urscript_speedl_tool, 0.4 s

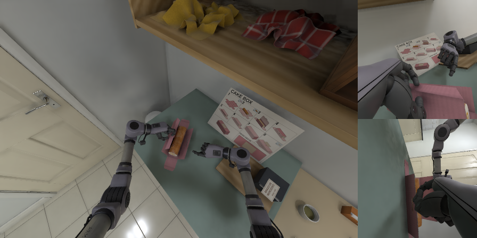R 149 724 253, -38 66 65, -92 -23 -30, 0, tips 32 78 94, 26 110 122, 5 40 64, -11 37 59, -27 36 55. L -51 669 302, 50 86 -11, -81 42 -41, 12, tips 16 -27 109, 23 -65 109, 5 -44 74, -11 -40 66, -27 -38 60. Base. Head 0 57. Camera 786, 0 84 54, 100 0 0

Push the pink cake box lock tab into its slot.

speedl(in_tool([-0.013, 0.005, 0.019, -0.20, -0.33, -0.54]), a=5) # right
rq_move(255) # right
set_thumb([0.000, 0.000, 0.000]) # right
set_index([0.000, 0.000, 0.000]) # right
set_middle([0.000, 0.000, 0.000]) # right
set_ring([0.000, 0.000, 0.000]) # right
set_little([0.000, 0.000, 0.000]) # right
speedl(in_tool([-0.039, 0.036, -0.070, 0.41, 0.05, -0.03]), a=5) # left
rq_move(209) # left
set_thumb([-0.001, 0.009, -0.002]) # left
set_index([0.002, -0.011, 0.000]) # left
set_middle([0.000, 0.000, 0.000]) # left
set_ring([0.000, 0.000, 0.000]) # left
set_little([0.000, 0.000, 0.000]) # left
set_base([0.000, 0.000, 0.000])
set_head([0.00, 0.00])
